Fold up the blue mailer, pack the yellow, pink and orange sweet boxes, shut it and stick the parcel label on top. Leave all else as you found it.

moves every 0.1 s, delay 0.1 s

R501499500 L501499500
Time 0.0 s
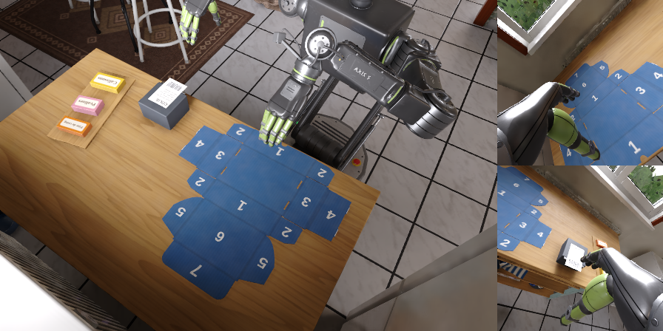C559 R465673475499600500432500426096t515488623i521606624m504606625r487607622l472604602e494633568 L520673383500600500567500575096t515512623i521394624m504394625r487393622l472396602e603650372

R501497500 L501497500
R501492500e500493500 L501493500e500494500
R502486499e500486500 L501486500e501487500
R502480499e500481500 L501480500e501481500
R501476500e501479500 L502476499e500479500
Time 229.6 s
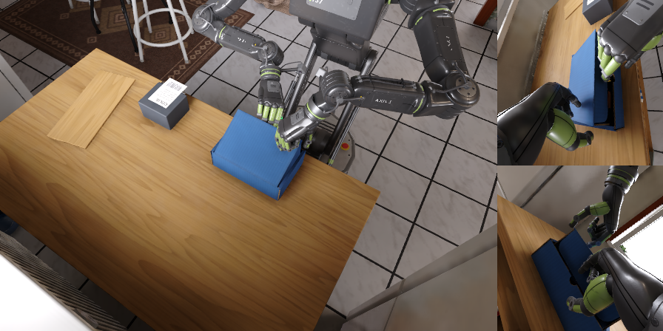C559 R517709409483584449514451414031t515514624i515578626m506543575r490541566l478539560e465687507 L533696382515598486599485504033t515486624i514419625m506457574r490459566l479461560e623654390

R501500502i499506500 L503508504
hold
L502504502i502503501
Ri499507499
hold
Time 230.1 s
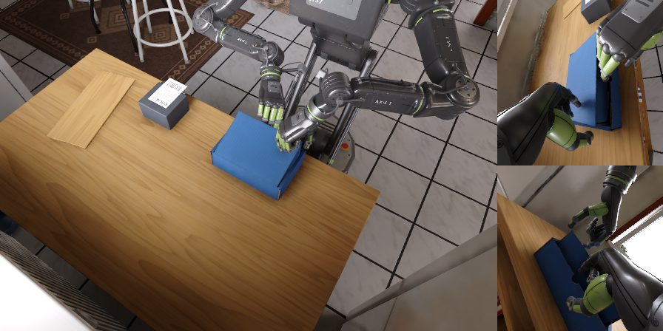C559 R517710410483584449515451414031t515514624i515577625m506543575r490541566l478539560e466688508 L533698383515598486599485504033t515486624i515420625m506457574r490459566l479461560e624655391

Ri499508499
R500496502i499508500 Li502503500
R502492511500500500500i499509500
R501488520502499499500e490490508 L502504502
R485482525507496496500i499506500 L503509504
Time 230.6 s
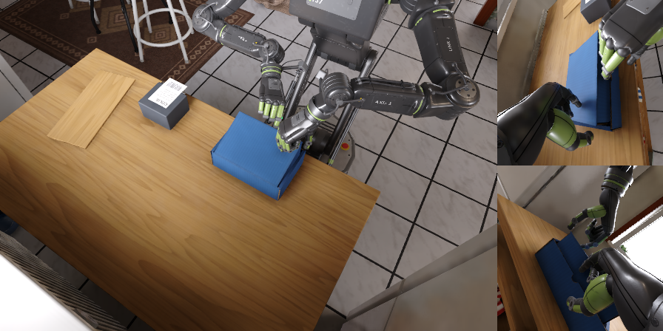C559 R518708414484585450515452414035t515514624i514585625m506543575r490541566l478539560e464686510 L533699383516598486599485504032t515486624i515420626m506457574r490459566l479461560e624655391

R468477525512493494500i500497500 L503514505i501503500
R458475523514492493500i501494500 L503515505
R455475520514494494500 L502513504i501503500
R453477510512498495500 L502512503
R451480500510503497500 L502511502i500501500
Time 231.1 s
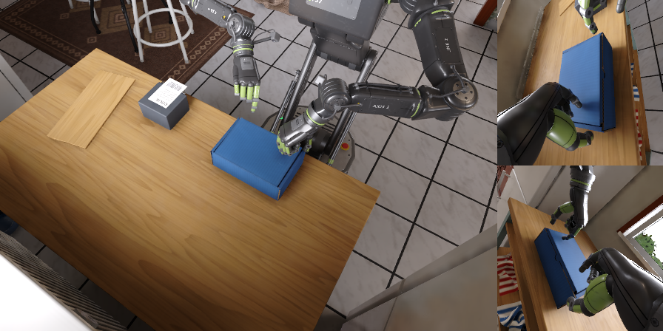C559 R499698425497595468520469407033t515514624i515581625m506543575r490541566l478539560e449664522 L534705385516598486599484504031t515486624i516422626m506457574r490459566l479461560e625658392

R449483494509506498500 L502507500
R450485492509507499500 L501503500
R457488492507506499500 Li500499500
R467491494505505500500 Li500498500
R482495497503503500500
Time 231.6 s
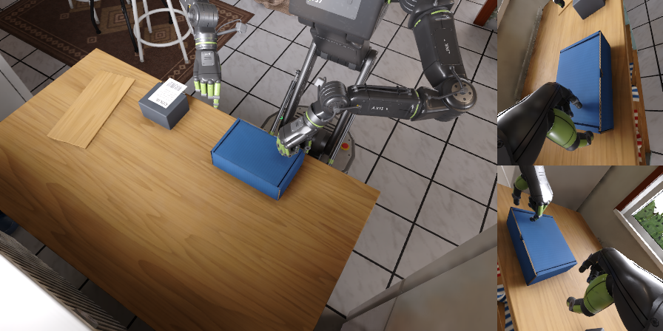C559 R473690422497599483509483402033t515514624i515581625m506543575r490541566l478539560e445650525 L534707385516598486599485504031t515486624i516423625m506457574r490459566l479461560e626659392

Li500497500
Li499496500
hold
Li499496500
Li500495501
Li500495501
hold
Li500494500
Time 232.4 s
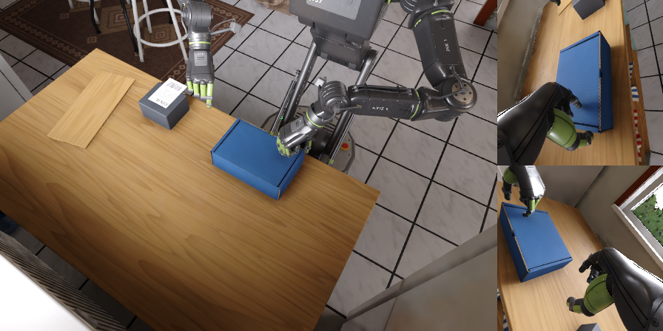C559 R470690421497599485508485401033t515514624i515581625m506543575r490541566l478539560e445650525 L534707385516598486599485504031t515486624i515422625m506457574r490459566l479461560e626659392

hold
Li499493500
R500499500 Li499493501
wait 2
R501499500 Li499492500
hold
Li500491500
R501499500 L501501499
hold
Li499491500
hold
Li499491500
hold
R497499507498503501500t500509500i500495500 L500495500
R490500519495507501500 L500484500
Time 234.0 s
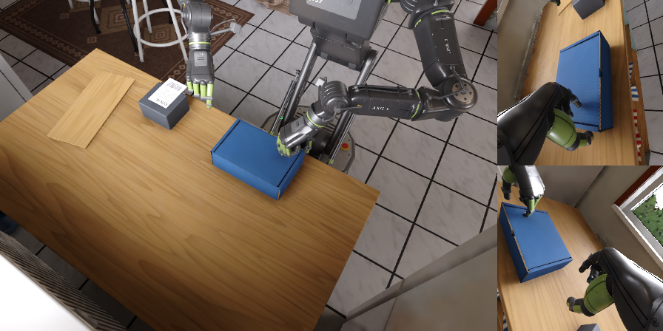C559 R470690421497599484507485401033t515514624i515580625m506543575r490541566l478539560e445650524 L535707385516598487599484504033t515486624i515419625m506457574r490459566l479461560e626659392

R484500531492511501500t500503500 L503475500499498501500i500499500
R481499539490514502500t500502500i500496500 L511473499500495504500i500506500
R480499542490515502500t500502500 L519477497501492508500i501507500
R480499542489515502500i500496500 L525484495502490511500
R480500540489515502500t501500500i500500501 L527488494502488512500
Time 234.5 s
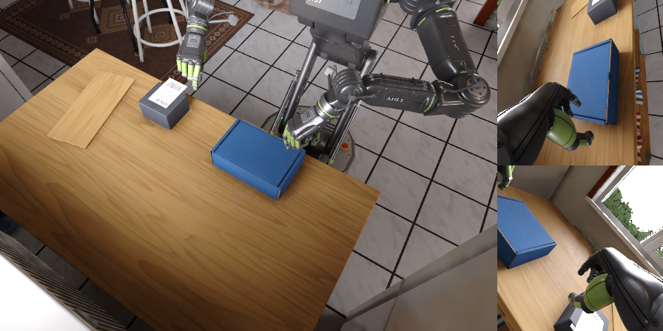C559 R459690439488595470485469406021t515522624i515573625m506543575r490541566l478539560e448644547 L539696384509599488599492512033t515486624i515419625m506457574r490459566l479461560e632655392

R480500540490515502500t501509499i501492499m500500498r500500499l501500499 L528489494502488512500i500501500
R480500540490516502500t500501500i500498500m500501500r500499500l501500500 L527489494501488512500
R480500540489516502500t500509498i500491498m500500499r500500499l500500499e519476530 L528490495501488512500
R481499537489514502500t499496501i499502501m500500501r500500501l500500501e518482523 L525491496502489511500
R484498531491512502500e515487519 L521492497502491509500
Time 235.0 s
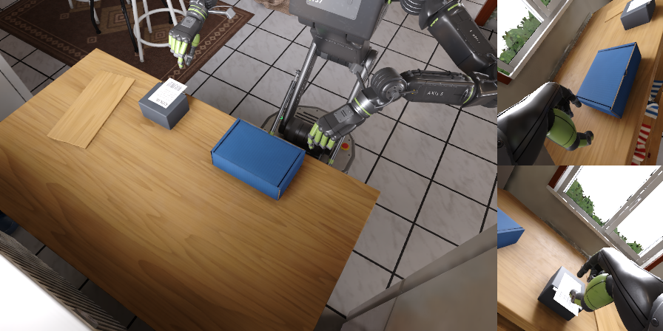C559 R448690461475587457463450422011t515528623i516566624m506544574r490540565l479539559e457628567 L553691381489599491593514534032t515486624i515420625m506457574r490459566l479461560e654654400

R490499521494508501500 L514494498501494506500
R495499509t500498500
L501499499
L500500499500500500500
Rl500500499
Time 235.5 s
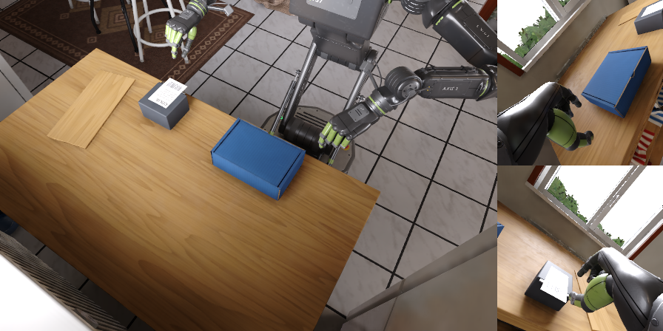C559 R444689468469583453456444429019t515523624i515570626m507543574r490540566l479539560e462624573 L558689380482598491589520541032t515486624i515420625m506457574r490459566l479461560e663652405

hold
R501503500498500502500
R501511500494501504500 L500499501
R501518500490501507500
R502522500487500508500
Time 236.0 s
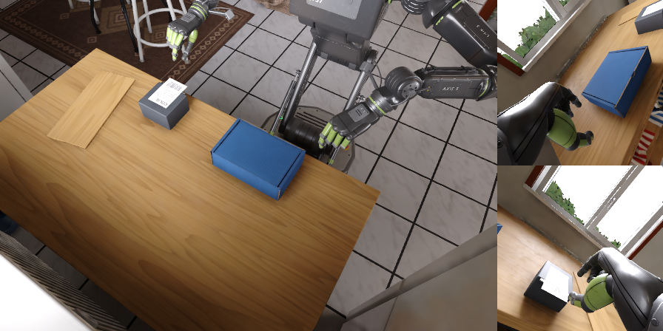C559 R444692468466579449458439433019t515523624i515570626m507543574r490540566l479539559e461626572 L558689381482598491589520541032t515486624i515420625m506457574r490459566l479461560e663652405

R503524501486499509500
R503525501486499509500
R504524500486499509500
R503523499486500509500
R501519496489500507500
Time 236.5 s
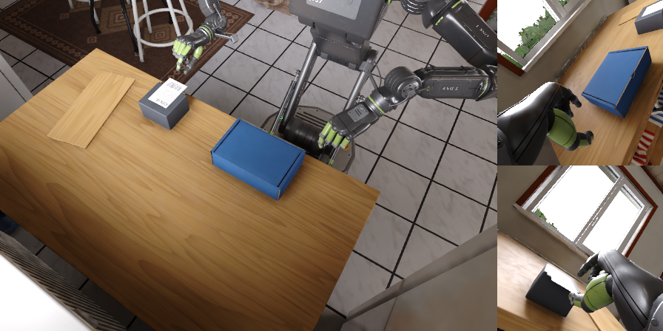C559 R445705467456557430471418451019t515523624i515570626m507543574r490540566l479539559e453640560 L558689381482598491589520541032t515486624i515420625m506457574r490459566l479461560e663652405

R497513492493500505500
R494506488496500503500
R492502487
R492500487
R492500487
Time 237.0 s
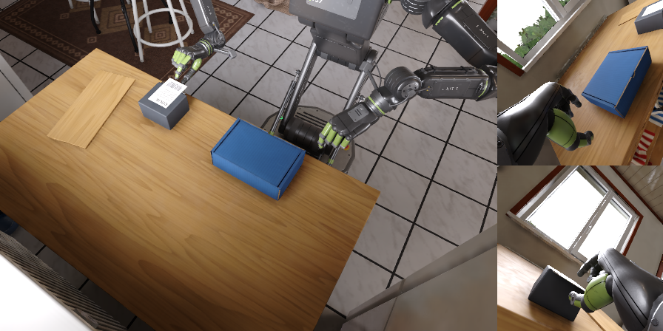C559 R442710462453546425477411460019t515523624i515570626m507543574r490540566l479539559e450651551 L558689380482598491589520541032t515486624i515420625m506457574r490459566l479461560e663652405

R494499489
hold
R500499500
hold
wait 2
Rt500505500i500494500
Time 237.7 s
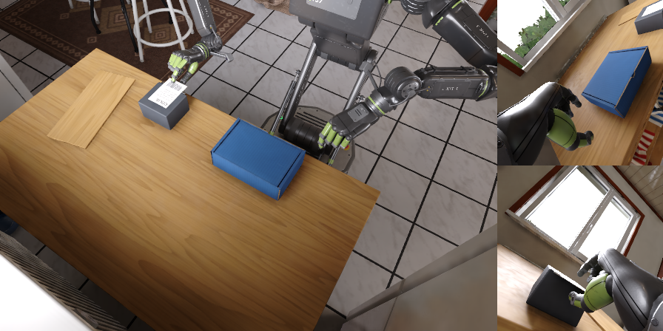C559 R440710458453546425477411460019t515523624i515570626m507543574r490540566l479539559e450652549 L558689380482598491589520541032t515486624i515420625m506457574r490459566l479461560e663652405

hold
Rt500505500i500493500
Rt500504500i500493500
Rt500504500i501493500
Rt500504500i501493500
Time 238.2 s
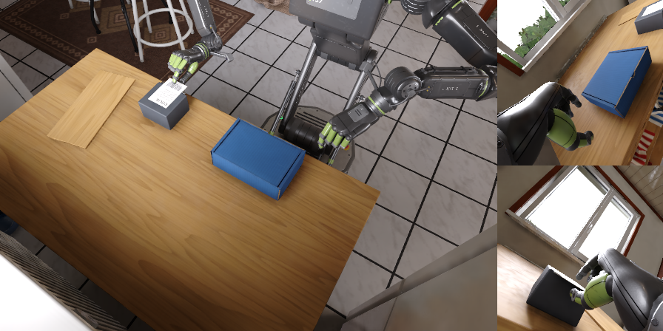C559 R440710458453546425477411460008t515529624i515561626m507543574r490540566l479539559e450652549 L558689380482598491589520541032t515486624i515420625m506457574r490459566l479461560e663652405

Rt500504500i501493500
Rt500504500i501493499
Rt500504500
Rt500505500
Rt500505500i500501500
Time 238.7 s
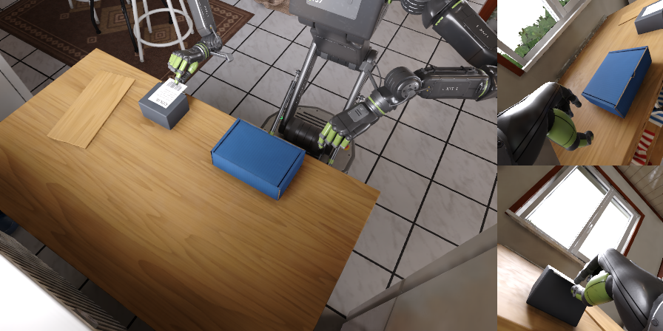C559 R440710458453546425477411460000t515536625i517552625m506543574r490540566l479539559e450652549 L558689380482598491589520541032t515486624i515420625m506457574r490459566l479461560e663652405

Rt500502499i500497499
Rt501506498i502491497m500500498r500500498l500500499
Rt501511495i502485494m500500497r500500497l501500497
Rt501512495i502486494m500500497
Rt501512495i503486494m500500497r500500497l501501497
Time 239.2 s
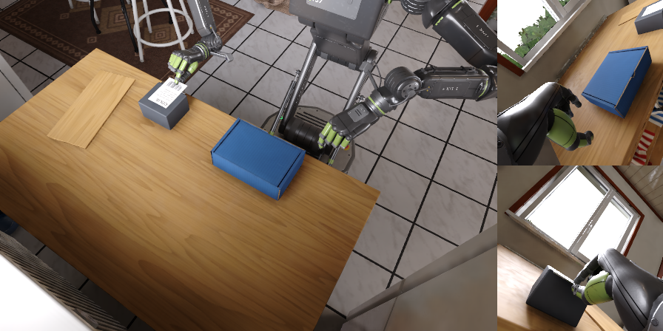C559 R440710458453546425477411460000t515538624i517551625m507544572r490540564l479539557e450652549 L558689380482598491589520541032t515486624i515420625m506457574r490459566l479461560e663652405

Rt501512496m500500497r500500497
Ri502487495m500500497l500500498
Rm500500497r499500497l500500498
Ri499486494m500500497l500500498
Rt502512496m500500497r500501497l500501498
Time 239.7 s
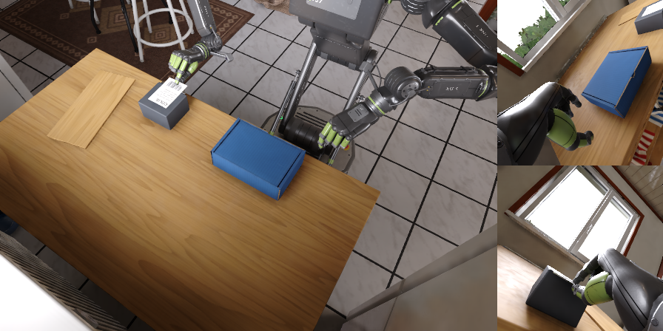C559 R440710458453546425477411460000t515538624i519550625m507544567r490540559l479540553e450652549 L558689380482598491589520541032t515486624i515420625m506457574r490459566l479461560e663652405

hold
R503496503m500501497r500501498l500501498
R504492506
R506490508501500500500
R505487508t502511496r500501499l500501500
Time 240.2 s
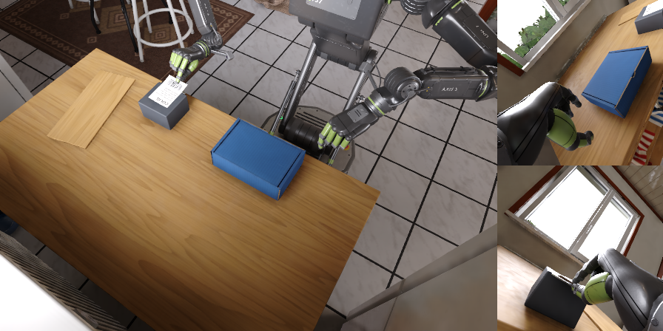C559 R441708459453547425476412460000t515539624i520549625m507545563r490541557l478541551e450651550 L557689380482598491589520541032t515486624i515420625m506457574r490459566l479461560e663652405

R505483508
R504479507
R504477506
R504474505500500500500
R502468503501500499500
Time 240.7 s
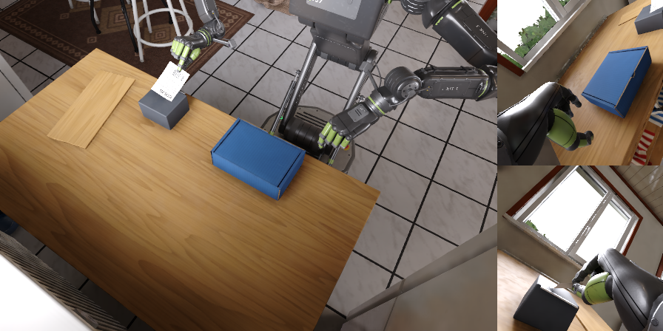C559 R443698463453547426476412459000t515540623i520549625m507545563r490542556l478542551e451644556 L558689380482598491589520541032t515486624i515420625m506457574r490459566l479461560e663652405

R501463500t504511496r499501499
R500464499502499499500
R499470498
R500483499
R501494500
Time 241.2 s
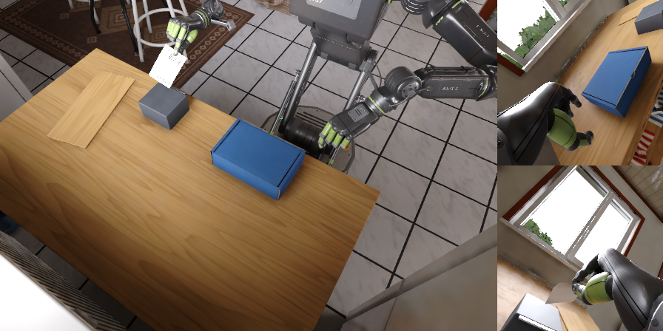C559 R443681463454550427475413457000t515540623i520549625m507545563r490543556l478542551e457632567 L558689381482598491589520541032t515486624i515420625m506457574r490459566l479461560e663652405

Rt505511496
hold
R502499498 Li500501500
R510499488500501499500 L497500498500503501500t500494500i500507500m500500499r500500499l500500499
R519499476499501499500 L492501495500506503500t500499500i500501500m500499500r500501500l501500500
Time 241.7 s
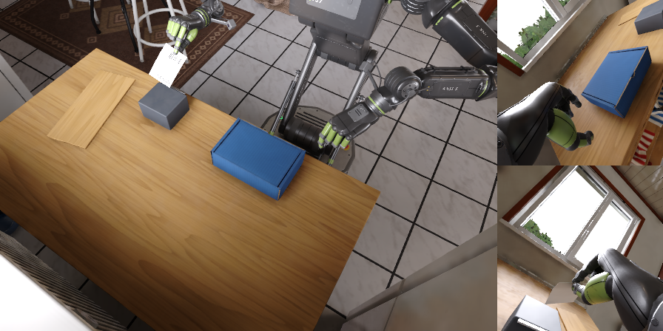C559 R443681462454550427475413457000t516539623i520549625m507545563r490543556l478542551e456632566 L557689381482598491589520541032t515486624i515421625m506457574r490459566l479461560e663652405

R526499467499501499500 L488502493500509505500t500491499i500508499m500500499r500500499l500500499
R530499462499502498500t506511496i499487494 L486503492500511506500t500501500i500498500m500500501r500500501l500500501
R532498460498502498500e484533452 L484503492500512506500
R532498460498501499500 L484502492500512506500
R532497460498501499500t507511496i501488495 L484502492500512507500
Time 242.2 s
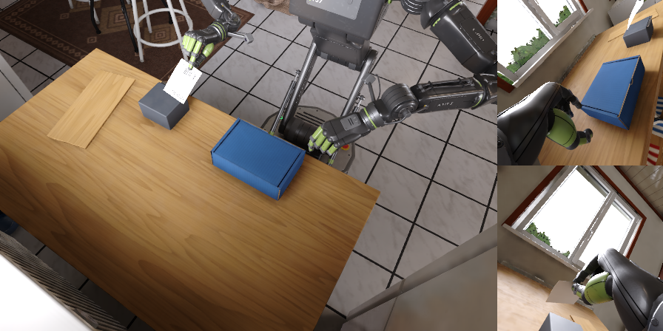C559 R458681443453549427471413460000t515539624i518549625m507545563r490543556l478542551e449647549 L549690377472596496593528523028t515483624i515423625m506456574r490460566l478461560e659654403

R532498461499502498500 L485502492500512507500
R533498462499502498500e503529442 L485502493499511506500t500501500
R533498462498501498500e508525442 L485501493499511506500
R532498461498501499500e513523443 L484501493500512507500
R532498461498501499500e518522446 L484502492500512507500
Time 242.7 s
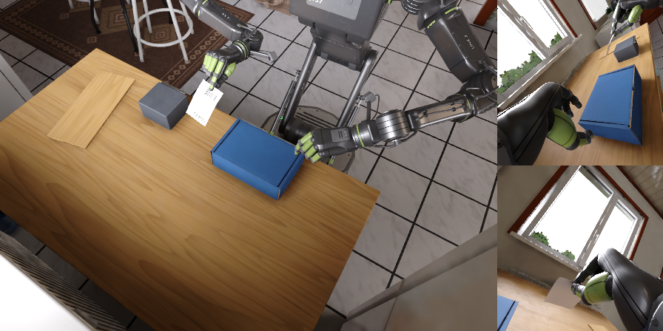C559 R475680421453548427467413464000t517539624i517549625m507545563r490543556l478542551e449663518 L540692372461592503592539503030t515484624i515422625m506456575r490459566l478461560e651660400

R532498461498501498500e522519448 L484502492499512506500
R532497462498501498500e526516450 L484502493499512506500
R532497462498502498500t503512496i502489495e528513453 L484502493500512506500
R532498462e530510455 L484502493500512506500
R531499462498501499500e532508459 L483501493499511506500
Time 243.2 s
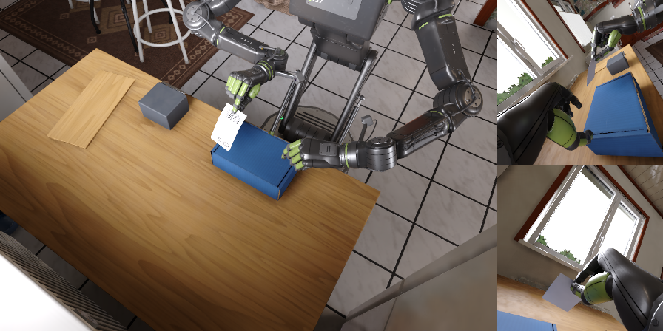C559 R493680399452548427463413468000t518538624i517549625m507545563r490543556l478542551e461673491 L531693368452587513585550483030t515484624i515422625m506456575r490459566l478461560e636668398

R529500464498501498500e532507464 L484502494499511506500
R522506475e526506476 L487500494500509505500
R513512487 L490500497500507504500
R505509496 L494499500
Rt501511496i502488495
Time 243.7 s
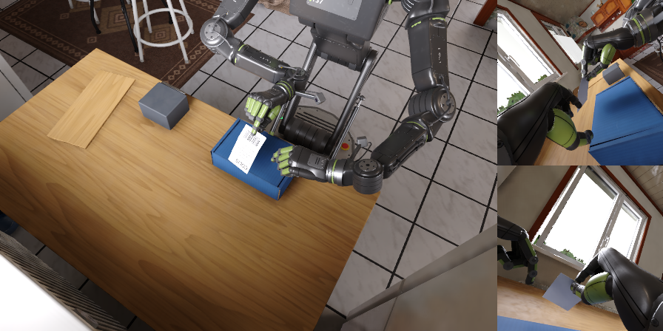C559 R504684385452547427461413470000t518539624i517549625m507545563r490543556l478542551e476676475 L524694365447582522576557469030t515484624i515422625m506456575r490459566l478461560e620669396

hold
hold
R499499501
hold
R498499501
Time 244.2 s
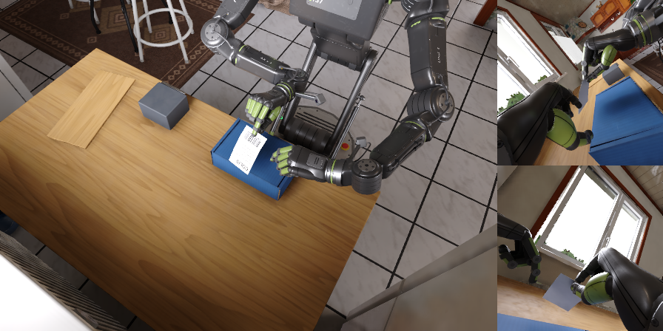C559 R504684385452547426461413470000t517539624i517549625m507545563r490543556l478542551e476677475 L524694365447582521576557469030t515484624i515422625m506456575r490459566l478461560e619669396

R498498502
R498498502
hold
hold
R502503507499495500500
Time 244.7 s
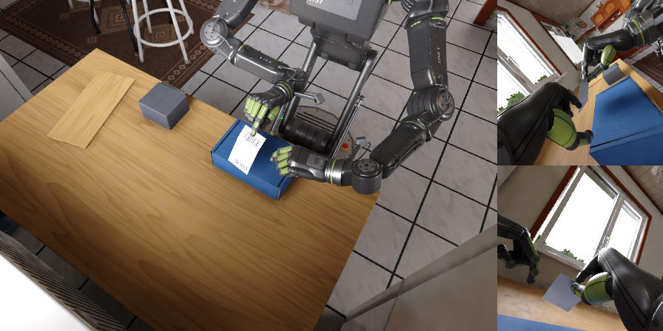C559 R504684385452547426461413470000t517539624i517549625m507545563r490543556l478542551e476677475 L524694365447582521576557469030t515484624i515422625m506456575r490459566l478461560e619669396

R505508513499491500500t500511496i502487494
R506512516501489499500 L499498502
R506513515502490498500
R505515513505495497500e493501509
R505517510507498497500
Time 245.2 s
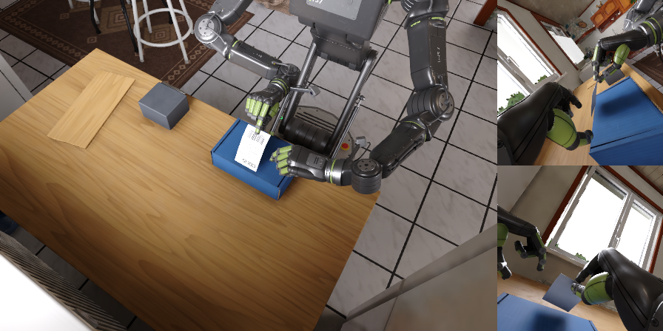C559 R507689391464550421464414462000t517539624i517549625m507545563r490543556l478542551e471678482 L524694365447582521576557469030t515484624i515422625m506456575r490459566l478461560e619669396

R506517509510500496500
R506516509512500495500
R505514509511500495500
R504511507510500496500 L500499502
R502505505506500497500
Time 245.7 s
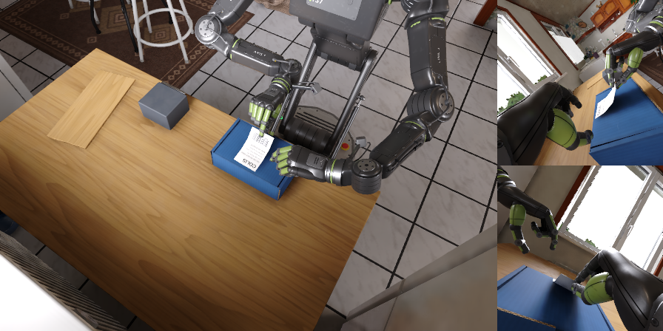C559 R510699396469566432458426447000t517539624i517549625m507545563r490543556l478542551e471680484 L524694365447582521576557469030t515484624i515422625m506456575r490459566l478461560e619669396

hold
hold
Rt499511496
L498499502
R500499501 L488500508
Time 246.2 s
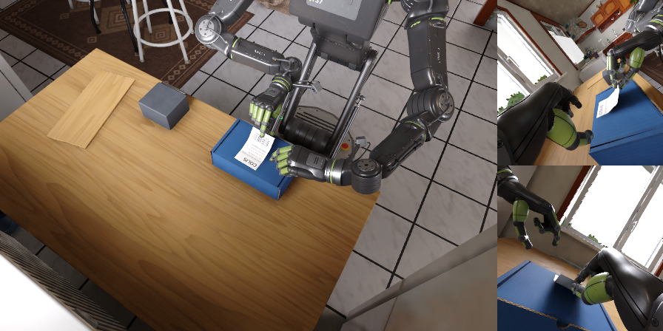C559 R510700396471569434457429445000t517539624i517549625m507545563r490543556l478542551e471680484 L524694365447582521576557469030t515484624i515422625m506456575r490459566l478461560e619669396

L475502515
L465503521e480502502
L460504524e476501502
L460504524
L464506522
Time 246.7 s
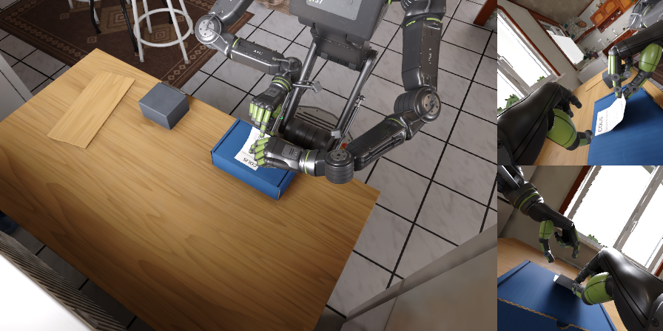C559 R510700396471569434457429445000t516539624i517549625m507545563r490543556l478542551e471680484 L507696374447582522576557469030t515484624i515422625m506456575r490459566l478461560e611671397

L473508517
L482510512
L488512509
L491512507
L494507505
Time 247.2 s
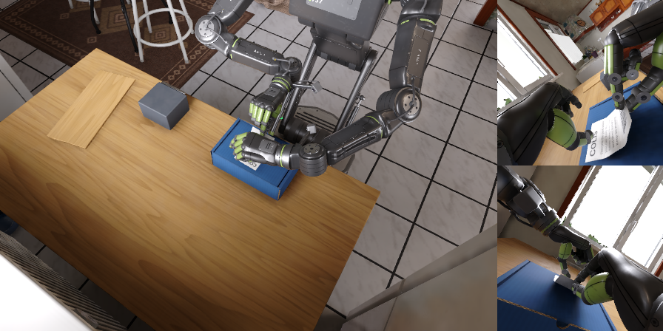C559 R510700396471569434457429445000t516539624i517549625m507545563r490543556l478542551e471680484 L495702380447582521576557469030t515484624i515422625m506456575r490459566l478461560e601673400

hold
hold
hold
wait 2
L502498501
Rt499510496i503486494
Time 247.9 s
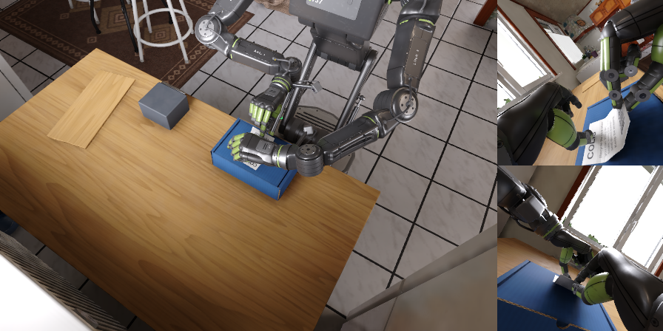C559 R510700396471569434457429445000t516539624i517549625m507545563r490543556l478542551e471680484 L494703381447582521576557469030t515484624i515422625m506456575r490459566l478461560e599674401

hold
hold
L500500501
L500503501
L500505501
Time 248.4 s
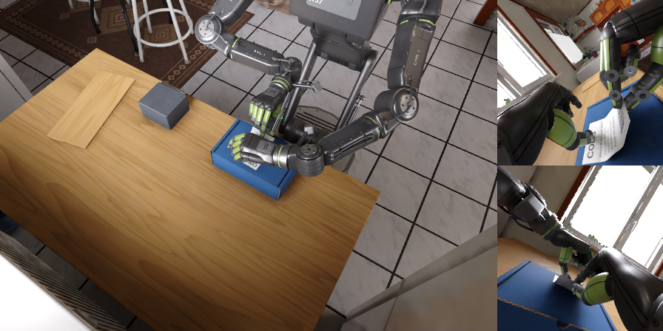C559 R510700396471569434457429445000t516538624i517549625m507545563r490543556l478542551e471680484 L495703381447582521576557469030t515484624i515422625m506456575r490459566l478461560e599674401

L501507502
L500507502
Lt500505501
L499506502t499507502
Lt499509502
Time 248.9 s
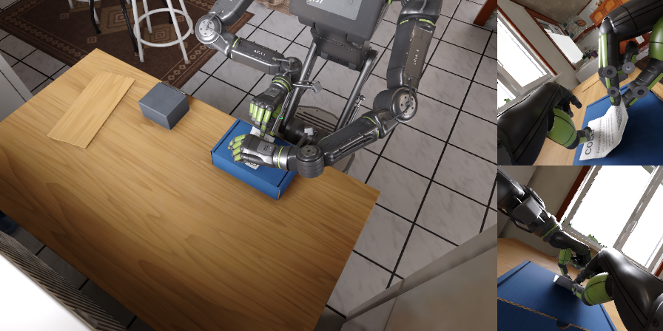C559 R510700396471569434457429445000t516538624i517549625m507545563r490543556l478542551e471680484 L495705381447582521576557469024t516478623i515422625m506456575r490459566l478461560e599675401

Lt499511502
Lt499512501
Lt498513501
Rt499506498i501493497 L501507502t498514501
Rt499500500i500499500 Lt498515501
Rt500498500i500502500 L501508501t498516500
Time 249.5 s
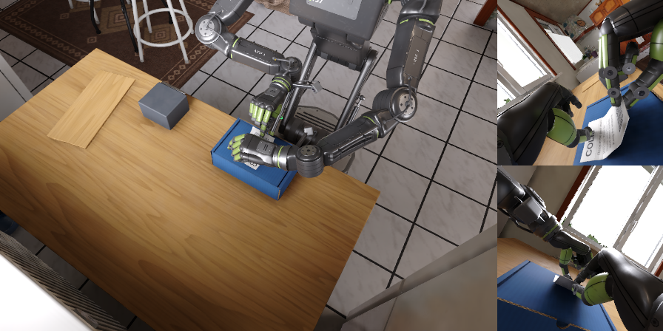C559 R510700396471569434457429445000t516538624i517549625m507545563r490543556l478542551e471680484 L495704381447582521576557469024t515479624i515422625m506456575r490459566l478461560e599675401

Rt500496500i500504500 Lt498517500
Rt500492500i498515501m500499503r500499502l500499501 Lt498518500
Rt499491500i497521501m500499506r501497503l501498505 Lt498519500
Rt499491500i498512499m500500506r500498506l500499503 Lt498520500
Rt499494500i500502499m500500507r500499504l501498504 Lt498520500
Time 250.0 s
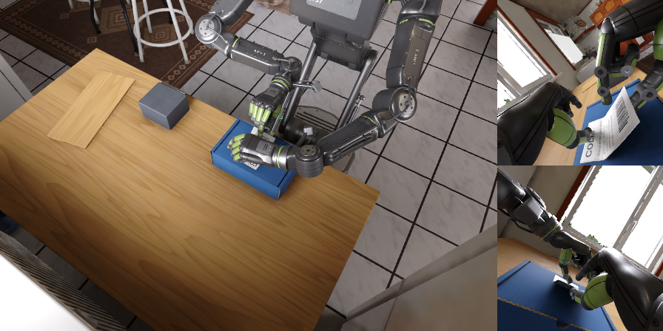C559 R510700396471569434457429445010t516528624i515564626m507544567r490541558l478540554e471680484 L494704381447582521576557469026t515480624i515422625m506456575r490459566l478461560e598675401

Rl501498503 Lt498521500
Rr500500502l501499503 Lt498522500
Rm500500502r500500502 Lt498522500
Rt499500501r500500502l500500502 Lt498523500
Rt499501501r500500502
Rt499502500r500500502 Lt498523500
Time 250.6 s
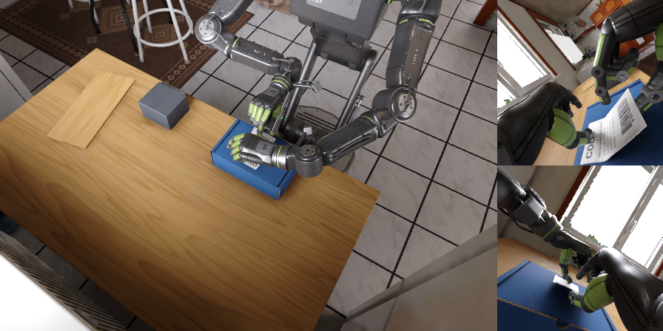C559 R510700396471569434457429445014t515524624i516563625m507543574r490540564l479539558e471680484 L494704381447582521576558469027t515482624i515422625m506456575r490459566l478461560e598675401

R502500503t499502500r500500502
R505501508t499502500e500500500 L503509500
R509501513501501500500t499502500
R511499515t500502500 Lt497522499
R512500515503504499500t500504500 L503509500
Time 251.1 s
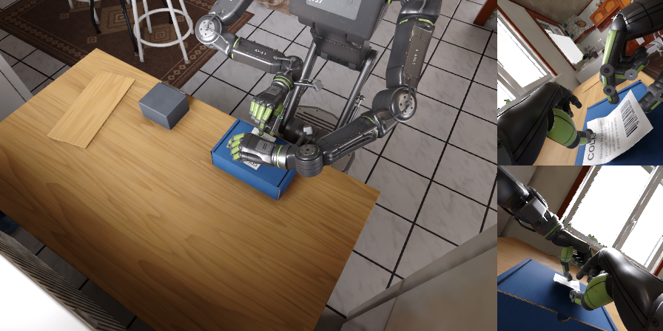C559 R512701399470569434456429445011t514527625i516563625m507543574r490540566l478539559e471681484 L494704381447582522576558469029t516483625i515422625m506456575r490459566l478461560e598674401

R513499516505508498500
R514499515506509497500 Lt498522498
R512499512506508497500e521516496
R508499508504506498500e517514500 Lt498521499
Lt498519499
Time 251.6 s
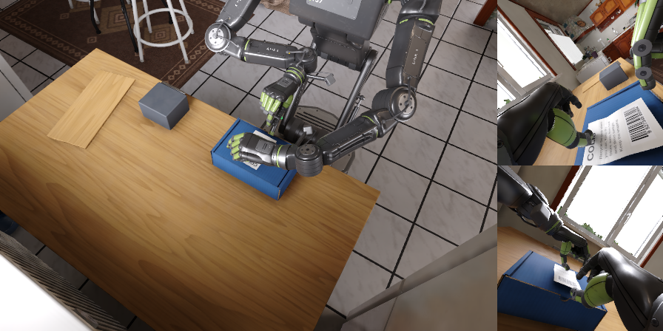C559 R518701408466576444447436445007t515531625i516563625m507543574r490540566l478539559e479687482 L494704381447582522576558469030t515484624i515422625m506456575r490459566l478461560e598674401

Lt498517499
hold
Lt498515499
hold
R501499501 Lt499513500
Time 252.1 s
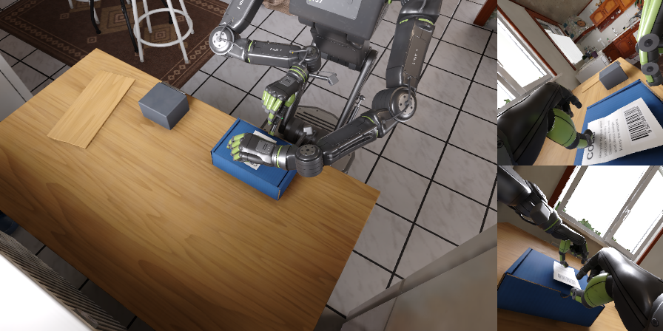C559 R519701409465577446445437445007t515531625i516563625m507543574r490540566l478539559e481689482 L494704381447582521576557469029t515484622i515422625m506456575r490459566l478461560e598674401

R502499500 L503507500t499512500
L502508500t499511500
hold
hold
L502507501
